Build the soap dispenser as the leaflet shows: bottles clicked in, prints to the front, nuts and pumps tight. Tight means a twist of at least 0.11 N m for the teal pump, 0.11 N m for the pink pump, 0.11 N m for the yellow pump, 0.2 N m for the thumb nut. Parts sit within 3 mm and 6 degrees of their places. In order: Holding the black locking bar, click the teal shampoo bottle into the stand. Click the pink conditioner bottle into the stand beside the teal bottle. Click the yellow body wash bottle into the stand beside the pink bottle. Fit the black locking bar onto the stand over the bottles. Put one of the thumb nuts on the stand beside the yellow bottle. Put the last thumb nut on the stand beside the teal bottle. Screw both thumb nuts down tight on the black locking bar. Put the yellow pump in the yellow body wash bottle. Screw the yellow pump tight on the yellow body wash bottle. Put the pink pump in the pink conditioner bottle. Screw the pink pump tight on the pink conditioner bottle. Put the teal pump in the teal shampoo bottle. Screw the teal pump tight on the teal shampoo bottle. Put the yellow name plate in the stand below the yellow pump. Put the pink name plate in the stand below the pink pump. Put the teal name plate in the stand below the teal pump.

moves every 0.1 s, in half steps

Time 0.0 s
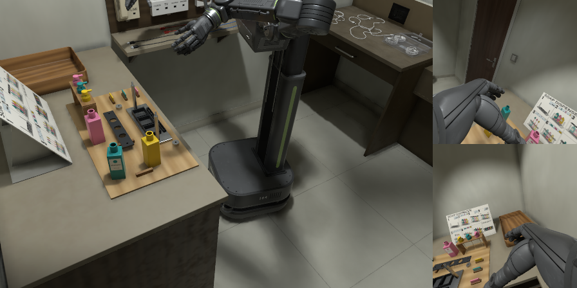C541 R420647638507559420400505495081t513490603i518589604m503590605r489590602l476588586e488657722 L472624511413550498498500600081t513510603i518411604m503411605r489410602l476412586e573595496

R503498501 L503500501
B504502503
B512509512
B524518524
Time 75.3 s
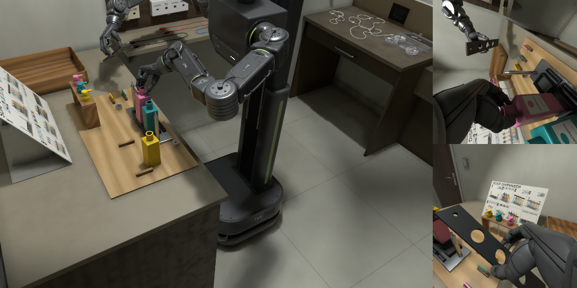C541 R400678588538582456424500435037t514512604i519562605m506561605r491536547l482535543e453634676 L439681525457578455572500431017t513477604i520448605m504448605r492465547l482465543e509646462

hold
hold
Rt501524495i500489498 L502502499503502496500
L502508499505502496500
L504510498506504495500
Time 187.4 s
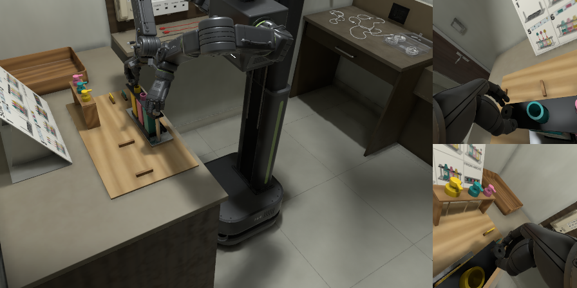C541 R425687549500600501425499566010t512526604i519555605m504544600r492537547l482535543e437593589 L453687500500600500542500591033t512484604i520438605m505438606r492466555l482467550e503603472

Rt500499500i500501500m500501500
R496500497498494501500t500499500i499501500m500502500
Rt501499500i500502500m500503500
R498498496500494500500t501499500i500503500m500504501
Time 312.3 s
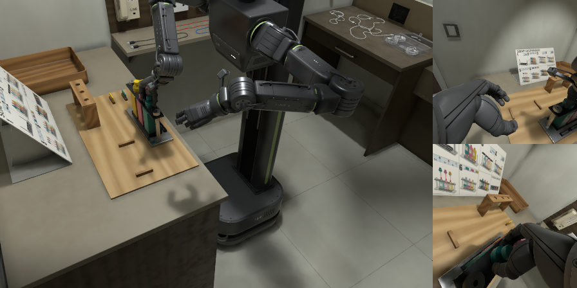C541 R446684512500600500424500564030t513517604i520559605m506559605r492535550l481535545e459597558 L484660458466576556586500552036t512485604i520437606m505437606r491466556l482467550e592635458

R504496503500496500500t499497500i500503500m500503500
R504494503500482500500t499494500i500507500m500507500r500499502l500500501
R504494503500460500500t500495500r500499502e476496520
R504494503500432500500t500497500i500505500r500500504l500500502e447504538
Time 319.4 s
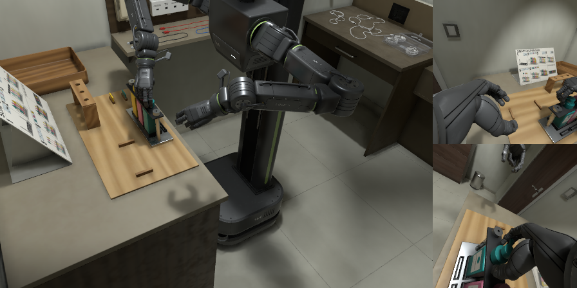C541 R446684512500600500501500400039t513514604i520565605m506565605r491533556l482533550e428604599 L484660458466576556586500552036t512485604i520437606m505437606r491466556l482467550e592635458

R501502502502528499500t500504500i500496500m500495500
R502502504502552499500t500504500i500496500
R499500503500580500500t500505499i499498500m500497499
R499500503498600501500t502523493i498489498m499489496r500500498l500500498e504520461
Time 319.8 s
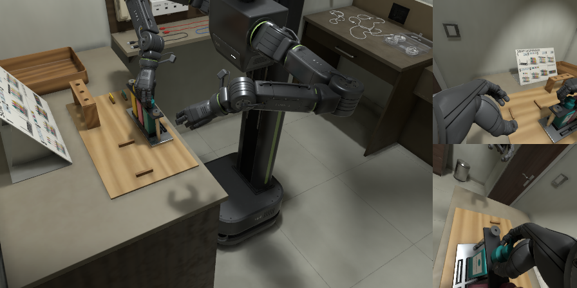C541 R447685512500600501475501403030t513519604i520561605m506560606r491533556l482533550e428606597 L484660458466576556586500552036t512485604i520437606m505437606r491466556l482467550e592635458

R499498503498616501500t505540480i497479493m499480490
R499498503498622501500t506544475i497476491m499477489r500500497e525506422
R499498503499622503500t504539479i498480493m499480491l501500498e549480402
R499498503499622503500t502537482i498481494m498480492r500500498e579444390
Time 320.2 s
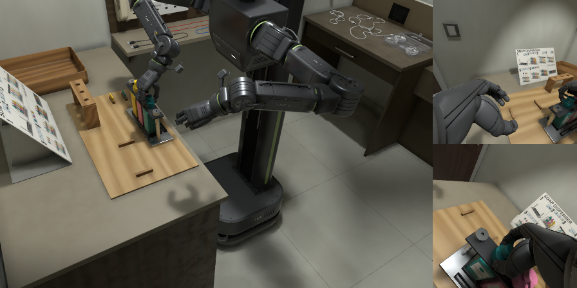C541 R446685512501600501424501435025t515521604i519558604m508559604r491533553l482533548e431607585 L484660458466576556586500552036t512485604i520437606m505437606r491466556l482467550e592635458

R499496503499624503500t500531486i498485496m497484494r500500498l501500498e585450394
R497496504499626503500t499523492i498489498m499488497r500500498l500500498e581470405
R498498505501624502500t498516496i499493499m499492498r500500498e585478412
R499498507501620502500t498512497i500496499m500494498r500500498l500500498e593476416
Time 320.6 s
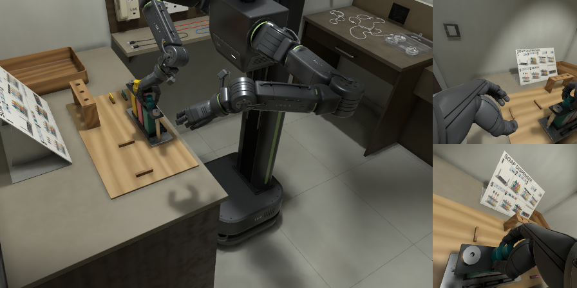C541 R446685512501600500401501512025t514520604i520558605m505558605r492533551l482533546e445600568 L484660458466576556585500552036t512485604i520437606m505437606r491466556l482467550e592635458

R501498506501608502500t497509498i500498500m500496499r500500498e592478428
R503498505499588503500t497507498i500499500m500498499r500501498l500501498e577488444
R502496504498556501500t497506499i500501500m500499500l500501499
Rt497504499r500502500l500501500e525498484
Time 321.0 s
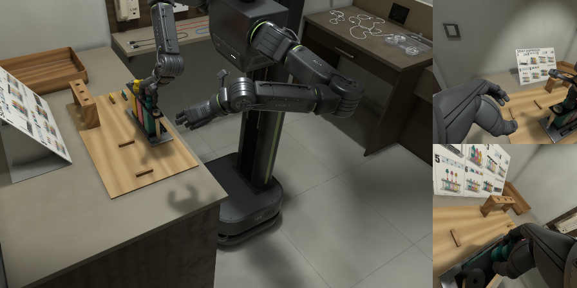C541 R446685512500600500422500563028t513519604i521559605m505559605r492534549l482534544e458597558 L483660458466576556586500552036t512485604i520437606m505437606r491466556l482467550e592635458

Rt498508498i499498499m500496499
Rt499514497i499495499m500494498r500501500
Rt500520495i499493499m500491497r500501499
Rt500522493i499491498m499490496l500500499
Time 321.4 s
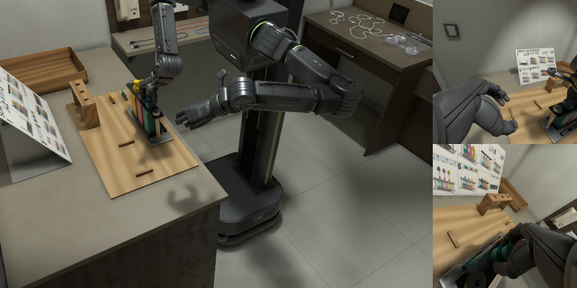C541 R446685512500600500425500566026t513520604i521558605m506559605r492535549l482535544e460597557 L483660458466576556586500552036t512485604i520437606m505437606r491466556l482467550e592635458

R501498506t500511497i499496499m500495498
Rt500499500i500501500m499500500r500499501l500500501
R501498506500482500500t500498500i500502500m500501500l500500501e488502508
R503496505500458500500t500498500i500503500m500502500e470502521
R502496504500428500500t499498500i500503500m500503500e447506538
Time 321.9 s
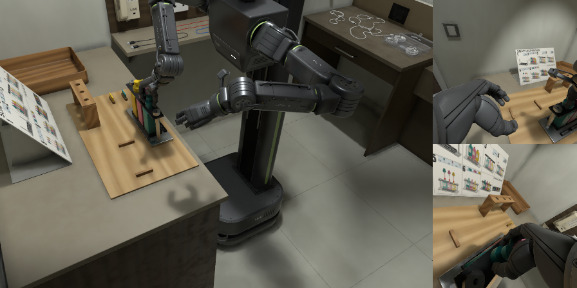C541 R446685512500600500419500559030t513517604i521560605m505560605r492535549l482535545e458597559 L484660458466576556586500552036t512485604i520437606m505437606r491466556l482467550e592636458

R501494502500404500500t499497500i500503500m500504500e423514556
R503494501500386500500t499494500i500506500m500507500r500500502l501499502e406528573
R503496501499378498500t500495500i499505500m500506500r500500504l501499503
R501498502497376499500l500500503e440494579
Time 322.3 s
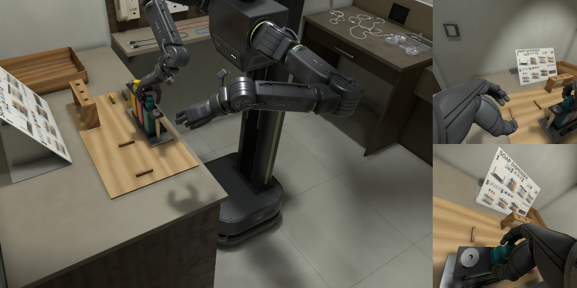C541 R446684512500600501400500500041t512512604i521565605m505566605r492534551l482534546e444599570 L483660458466576556586500552036t512485604i520437606m505437606r491466556l482467550e592635458

R504498503497376499500i499502500r500499504l500500502e440502588
R504498505500374500500e425532604
R503498505500374500500r500500502l500500501
R496500506500376500500l500500501
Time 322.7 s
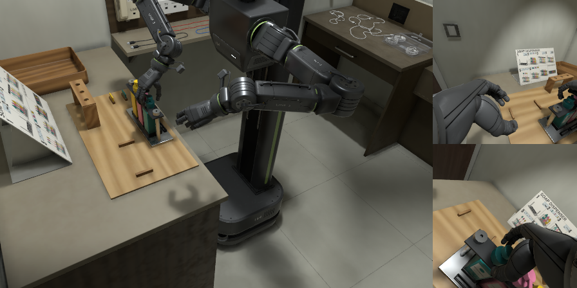C541 R447684512500600501426500432044t513511604i520567605m505568605r492534555l482534548e433602586 L484660458466576556586500552036t512485604i520437606m505437606r491466556l482467550e592635458

R496500506499380498500e471502575
R500498504497388499500l501499502
R501496502497404499500e492496535
R500496500497430499500l500499501e491508524
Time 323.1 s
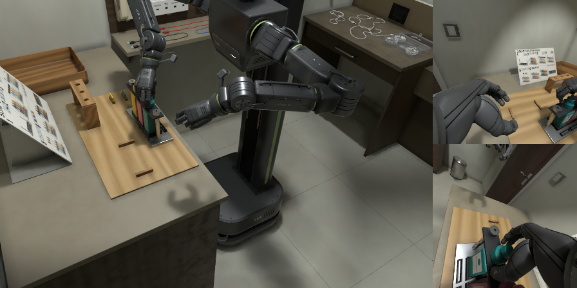C541 R447684512499600501485501401044t513511604i520567605m505568605r492534555l482533550e429602597 L484660458466576556586500552036t512485604i520437606m505437606r491466556l482467550e592635458

R496498502497462499500
R496498502
R499498503499496498500
hold
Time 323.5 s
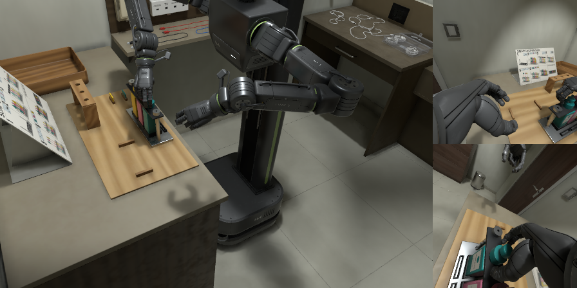C541 R446684512500600500502500400044t513511604i520567605m505568605r492534555l482533550e429603599 L483660458466576556586500552036t512485604i520437606m505437606r491466556l482467550e592636458

hold
hold
R501502502500502500500t500503500i500498501m500497500
R501504502t500505500i500495501m500495500
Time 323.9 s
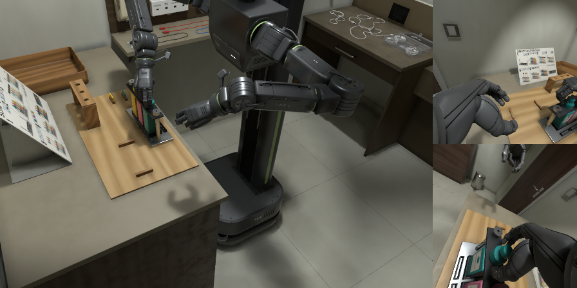C541 R446684512500600500502500400042t513512604i520567605m505566605r492534555l482533550e429603599 L483660458466576556586500552036t512485604i520437606m505437606r491466556l482467550e592636458

R502504499498504501500t500505500m500495500
R502504499498504501500t500505500i500495500m500495500
R502502499500504500500t500504500i500494500m500495500
R501500502500504500500t500504500i500494500m500495500
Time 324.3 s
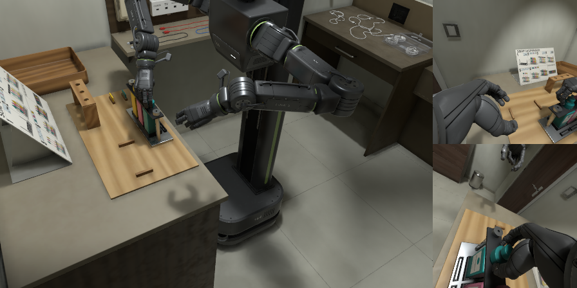C541 R446685511500600500500500400031t513517604i520560606m505560605r492534555l482533550e428604598 L484660458466576556586500552036t512485604i520437606m505437606r491466556l482467550e592636458

R501500502500504500500t500499500i500494500m500495500
R502500504500508500500i500498500m500495500
R502500504500528500500t500501500i500497499m500499500
R500500504500554500500t501512498i499494498m500496498r500500499l501500499
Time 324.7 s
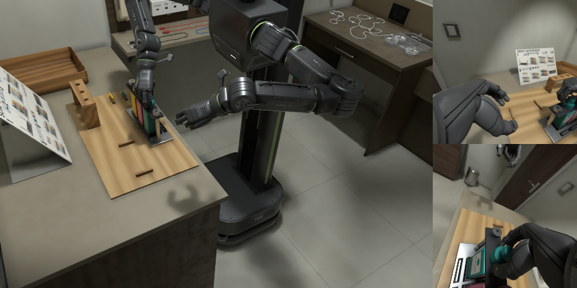C541 R446685511500600500490500401029t513516605i520557606m505558606r492534555l482533550e428605598 L484660458466576556586500552036t512485604i520437606m505437606r491466556l482467550e592636458

R500500504500586500500t502521495i499489497m500492496r500500497l501500498
R499498503498608501500t502526492i498486496m500487495e507518453
R499498503498620501500i498485496l501500498
R499498503499624503500m499486495r500500498l501500498e533498414
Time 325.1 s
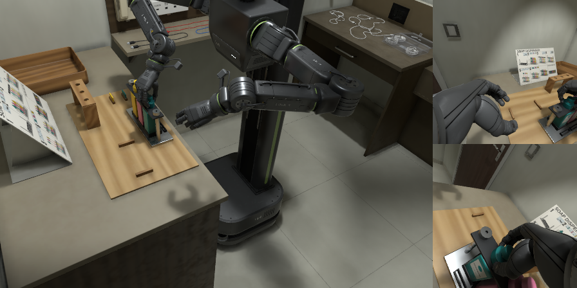C541 R446685511501600500440501420025t513519604i520556605m506557605r492534553l483533548e429608592 L484660458466576556586500552036t512485604i520437606m505437606r491466556l482467550e592635458

R500498504501626502500m499487495r500500498e560466397
R500498504501626502500r500500498l500500498e586440387
R500496504499618503500
R500496504499606503500t503525492r500500498l500500498e565482421
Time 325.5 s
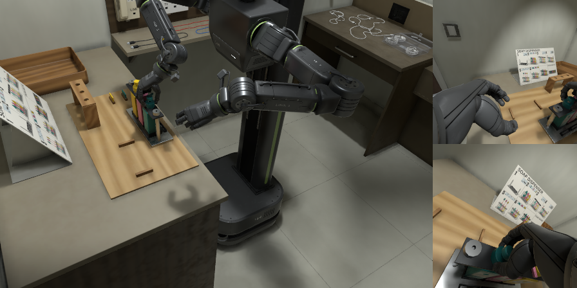C541 R446685511500600500401500489025t512519604i520556606m506557605r492534551l483533546e440602574 L484660458466576556586500552036t512485604i520437606m505437606r491466556l482467550e592635458

R500496504501580502500e551490443
R500496504500558500500e544486457
R502496504500542500500t503522494i498488496m499489496r499501498l500501499e538488467
R502496504500536500500t503518496i498490497m499491497l500501499e534488473
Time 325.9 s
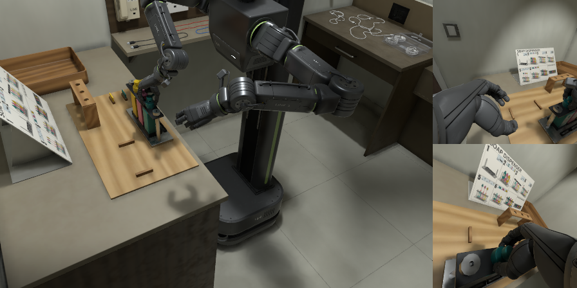C541 R446685511500600500403500525025t511518604i520556606m505557605r492534549l482533544e447600566 L483660458466576556586500552036t512485604i520437606m505437606r491466556l482467550e592635458

R503496505500536500500t504520494i498489496m499490496e532492474
R503496505500536500500t505523493i498488496m499488495r500501499l500501499e531492477
R503498505500534500500t505526492i498487496m499487495e531494477
R502496504500532500500r500501499e529496477
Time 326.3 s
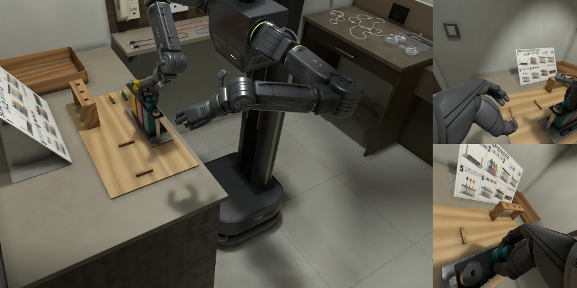C541 R446685511500600500410500544025t510519604i520555605m505557605r492535547l482534543e453598562 L483660458466576556586500552036t512485604i520437606m505437606r491466556l482467550e592635458

R502496504500522500500t506525492r500501499l500501499
R503496505500512500500
hold
hold
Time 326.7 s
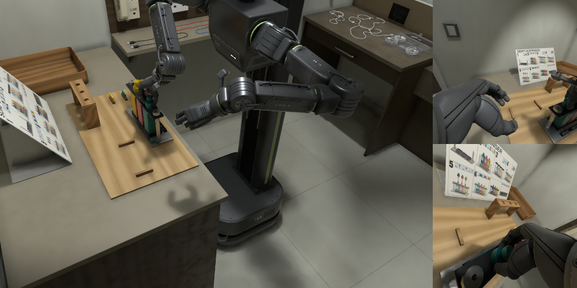C541 R446685512500600500414500551025t510519604i521555606m504557606r492536547l482535542e455598560 L483660458466576556586500552036t512485604i520437606m505437606r491466556l482467550e592635458

hold
Rt504513497i499493498m500493497
R500498504500498500500t499500500i500499500m501500500
R500498504500496500500t500499500i500501500m500501500
R502496504t500499500i499502500m500502500
R504496503500496500500t500499500i499502500m500503500
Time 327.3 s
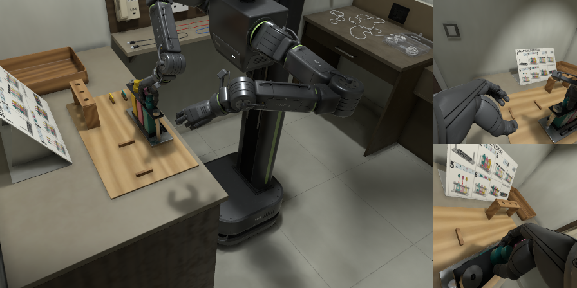C541 R446685512500600500413499550029t510516604i521557606m504558606r492536547l482535542e455597561 L484660458466576556586500552036t512485604i520437606m505437606r491466556l482467550e592635458

R503496501500492500500t500498500i499503500m500503500
R503496501500472500500t501493500i499510500m500508500r500499503l500499503e481502516
R504494503500448500500t502494500i499512499e457510531
R502496504499420498500t502496500i500508499m501506499r500498506l501498505e432520552
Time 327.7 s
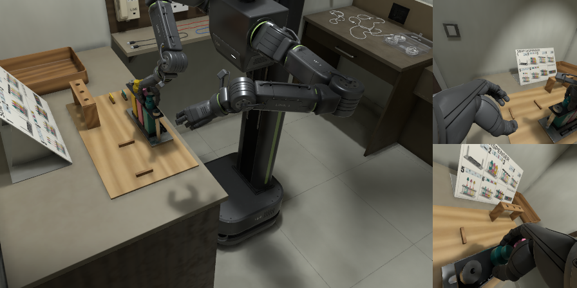C541 R446684512500600501407499537042t511511605i520566606m504565606r492535549l482534544e452598563 L484660458466576556586500552036t512485604i520437606m505437606r491466556l482467550e592635458

R502496504497400499500t502499500i500502500r500500504l500499502e425520566
R502498504497388499500i500499500m501501500r500500502e439498573
R502498504498382501500r500500502l500500501
R504498505500380500500e432520591
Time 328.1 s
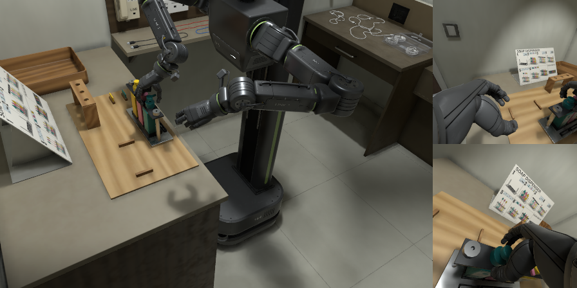C541 R446684512500600500403500475045t512510604i520568605m505568605r492535552l482533547e441598575 L483660459466576556586500552036t512485604i520437606m505437606r491466556l482467550e592635458

R503498505500380500500t500501500e424540602
R498498505500380500500r500500502l500500501
R495498504497384499500l500500501
R497498504497398499500l500500501e477502564
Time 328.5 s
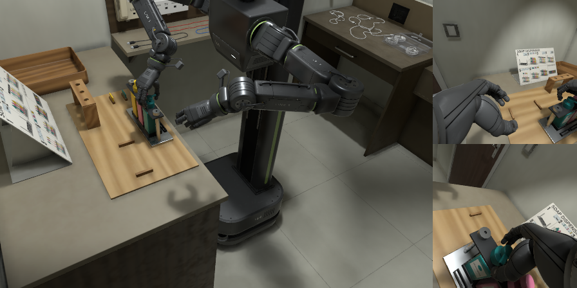C541 R446684512500600501444501417044t512511605i520568605m505568605r492534555l482533548e431603591 L483660459466576556586500552036t512485604i520437606m505437606r491466556l482467550e592635458

R500498504497416499500l501500502
R499498503497448499500
R498498501497474499500
hold
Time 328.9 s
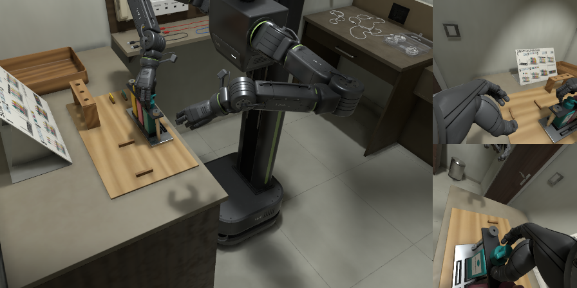C541 R446684512500600500479500402044t512511604i520568605m505568605r492534555l482533550e429602597 L484660458466576556586500552036t512485604i520437606m505437606r491466556l482467550e592635458

hold
hold
hold
R501500502500502500500t500505500i500495500m500495500
R501504502500504500500
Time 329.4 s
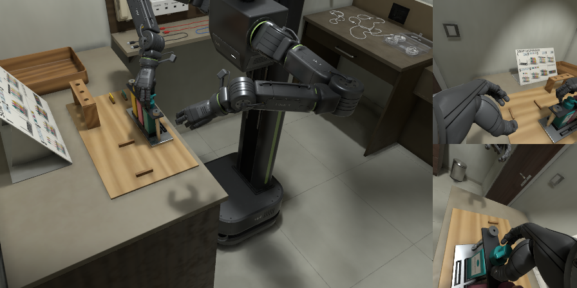C541 R446684512500600499479499402040t512513605i520566605m505566606r492534555l482533550e429602597 L484660458466576556586500552036t512485604i520437606m505437606r491466556l482467550e592635458

R500504500t500505500i500495500m500495500
R500504500500504500500t500504500i500495500m500495500
R500502500500504500500t500504500i500495500m500495500
R501502502500504500500t500504500i500495500m500494500
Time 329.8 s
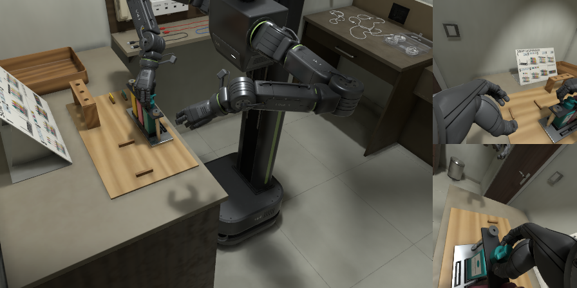C541 R446685511500600500477500403030t512517605i520559605m505559606r492534555l482533550e429603596 L484660458466576556586500552036t512485604i520437606m505437606r491466556l482467550e592635458

R501500502500504500500t500499500i500495500m500494500
R501500502500506500500t500499500i500499500m500494500
R501500502500514500500t501507499i500497500m500497499
R502500504500522500500t502519496i499493498m500494497r500500498l500500498
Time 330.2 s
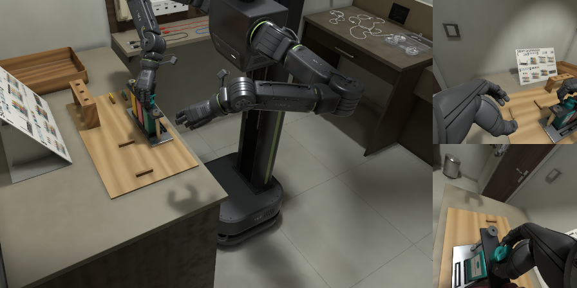C541 R446685511500600500471500404028t512517605i520557606m506557606r492534555l482533550e429604596 L483660458466576556586500552036t512485604i520437606m505437606r491466556l482467550e592635458

R502498504500528500500t503528491i499489496m499490494e503502488
R502498504500532500500t504529490i498488496m499488494r500500497
R501498502500532500500i498487496m499486494l500500498
R499498503500534500500r500500498
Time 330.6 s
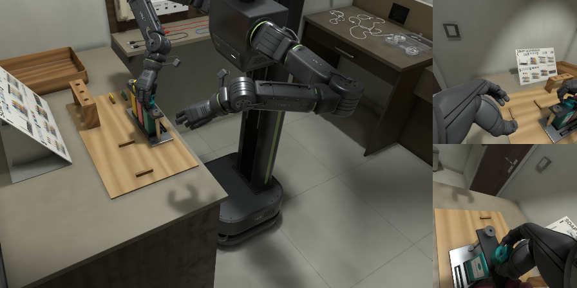C541 R446685511500600500457500410025t509519604i520557605m505557605r492534553l482533548e429605594 L484660458466576556586500552036t512485604i520437606m505437606r491466556l482467550e592635458

R499498503500532500500t508527491r500500498l501500498
R499498503500532500500t510527491r500500498l501500498
R500498504501522502500
Rt511528490r500500498l500500498
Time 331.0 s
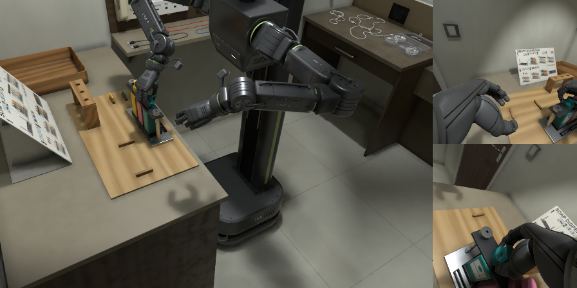C541 R446685511500600500441500419025t508519604i520556605m506557605r492534550l483533545e430605591 L484660458466576556586500552036t512485604i520437606m505437606r491466556l482467550e592635458

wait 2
Rt509521494i498490497m499489496r500500499
R499500503t503507499i499497499m500496499
Rt500499500i500501500m500501500r500500501l500500501
R499498503t500499500m500501500r500500501
Rt500499500i500502500m500502500
R500494504t500498500i500502500m500502500
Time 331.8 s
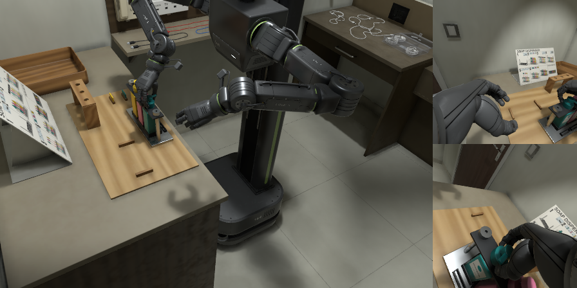C541 R446685511500600500440500420030t507517604i521558605m506560605r492534550l482533545e430605591 L483660458466576556586500552036t512485604i520437606m505437606r491466556l482467550e592635458

R502482504t501495500i500506500m500505500r500500501e505484502
R500466504t503490500i500511500m500510500r500500502l500500501e507474510
R494446511501496502500t504487500i499515500m500515500l500499502e508462523
R487434519502492504500t504487500i499515500m499515500e507458539
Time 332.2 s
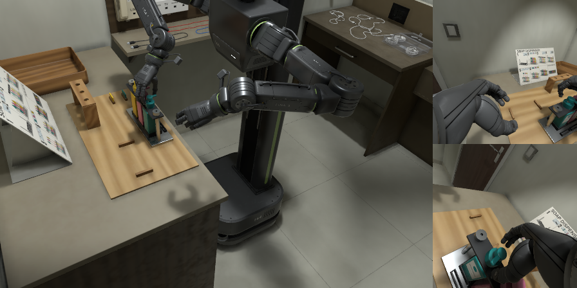C541 R446680512499600500441500420047t510509604i521568605m506569606r492534551l482533546e431601592 L484660458466576556586500552036t512485604i520437606m505437606r491466556l482467550e592635458

R476440533503488505500r500500502l500499502e504460551
R464454546503482507500
R449476561507476510500
R438490575509468514500r499500502l500500501
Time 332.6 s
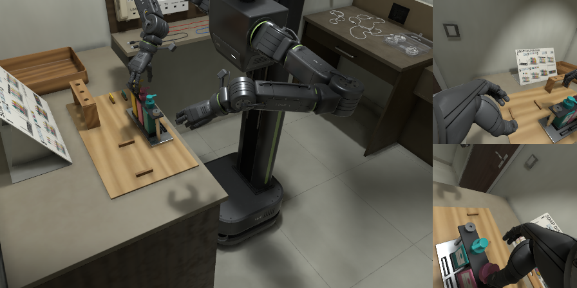C541 R439672520494600503451500413066t512500604i520578605m505579605r492534553l482532548e431596603 L484660458466576556586500552036t512485604i520437606m505437606r491466556l482467550e592635458

R427500589508464518500
R422502596508460521500l500500501e486528621
R420504602508458521500r500500501e489550631
R420506602506458522500l501501501e495564635
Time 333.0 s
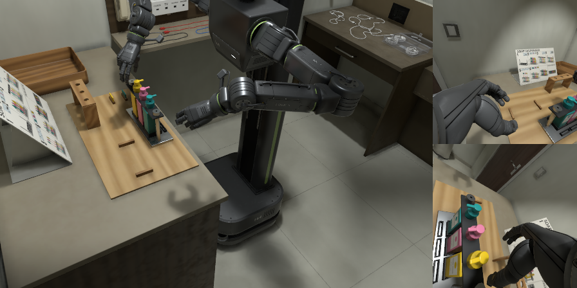C541 R425672537482598504473499404066t512500604i520578605m505579605r491534555l482532549e429600624 L484660458466576556586500552036t512485604i520437606m505437606r491466556l482467550e592635458

R418506603504458522500e506574634
R420506602505458524500e517572625
R423510596502460523500e525566610
R429518589502460523500e529562595
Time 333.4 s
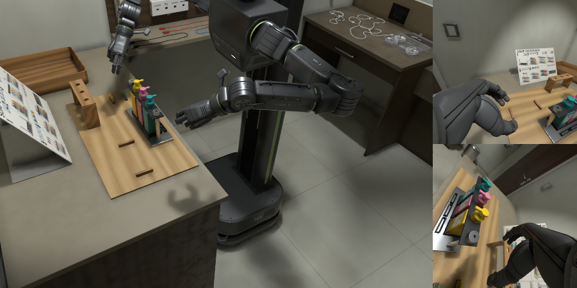C541 R412673551470595501495499400066t512500604i520578605m505579605r492534555l483533550e431612647 L483660459466576556586500552036t512485604i520437606m505437606r491466556l482467550e592635458

R441536576500458524500
R451556565498456525500
R463582553497454526500e518560543
R471602542494452525500
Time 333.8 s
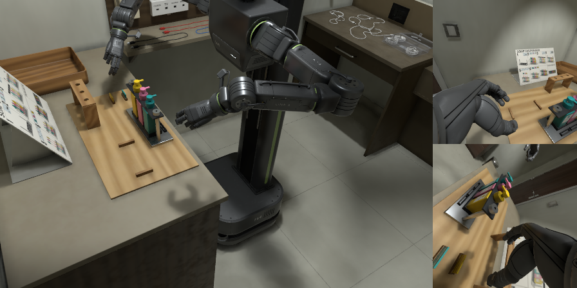C541 R402684564457589488524499403066t512500604i520578605m505579605r492534555l483533550e436622658 L483660459466576556586500552036t512485604i520437606m505437606r491466556l482467550e592635458

R481608531493456523500
R488604521492460521500
R493588514493468519500
R497570508494476516500
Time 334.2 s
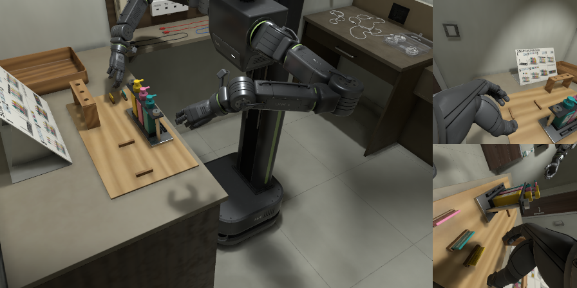C541 R399700567452584475544499410066t512500604i520578605m505579605r492534555l483533550e436631659 L483660459466576556586500552036t512485604i520437606m505437606r491466556l482467550e592635458

R500548504496484511500
R502530504496488506500
hold
R501506502
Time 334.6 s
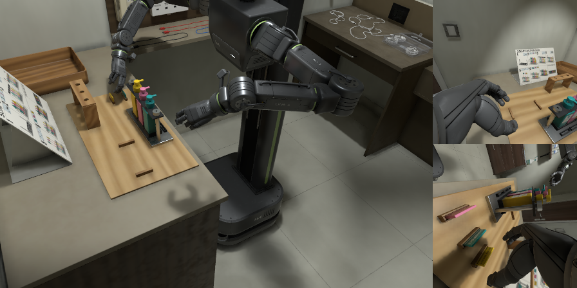C541 R399706567450581469551499414066t512500604i520578605m505579605r492534555l483533550e436636659 L483660459466576556586500552036t512485604i520437606m505437606r491466556l482467550e592635458

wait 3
R503498501
hold
Ri500501500m500499500
Rt500498500i498504500m500489498
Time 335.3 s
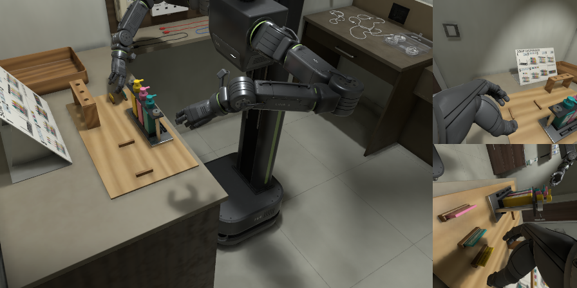C541 R399707567450581469551499414066t512500604i520579605m505578605r492534555l483533550e436636659 L483660459466576556586500552036t512485604i520437606m505437606r491466556l482467550e592635458

Rt501494500i496507500m499472486
Rt500491499i494509499m500462468
Rt501492499i495507499m500471463
Rt500495499m501485474
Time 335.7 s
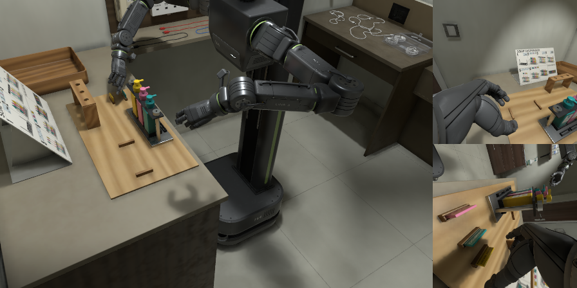C541 R399707567450581469551499414060t513491603i514588604m505539572r492534555l483533550e436636659 L483660459466576556586500552036t512485604i520437606m505437606r491466556l482467550e592635458

hold
Rm500498494
hold
hold
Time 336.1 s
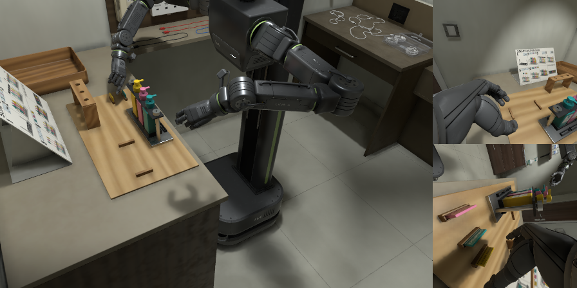C541 R399707567450581469551499414060t513490603i513588604m505537563r492534555l483533550e436636659 L483660459466576556586500552036t512485604i520437606m505437606r491466556l482467550e592635458

hold
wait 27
R499512498501500502500t500509501i500496501
R496524495t500510501i500495501
R494536492503500501500i500495501
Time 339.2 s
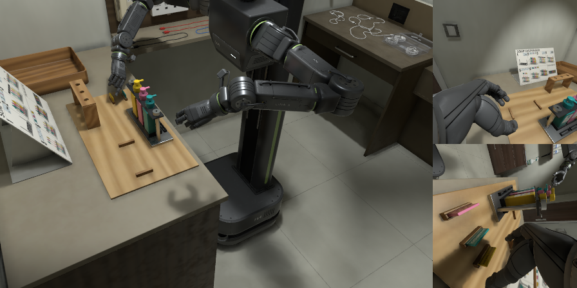C541 R399708566450581469551499414051t513496604i513583606m505537563r492534555l483533550e435637658 L483660459466576556586500552036t512485604i520437606m505437606r491466556l482467550e592635458

R492540493t499506500i499498499
R492538493t499506500
R494532496t500507500
R496520497t500507500i500503498
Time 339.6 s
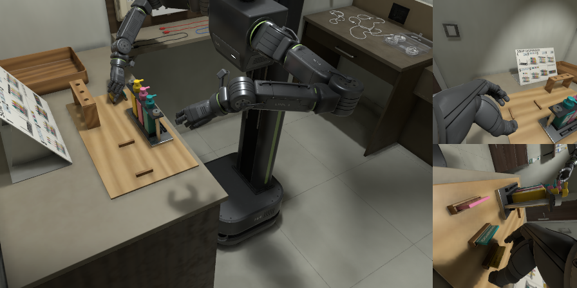C541 R397716565450581470551500414040t512505604i512578607m505536563r492534555l483533550e434641654 L483660459466576556586500552036t512485604i520437606m505437606r491466556l482467550e592635458

Rt500505500i500503498
Rt500504500i500505498
R501498502t500504500i500508498
Rt500504500
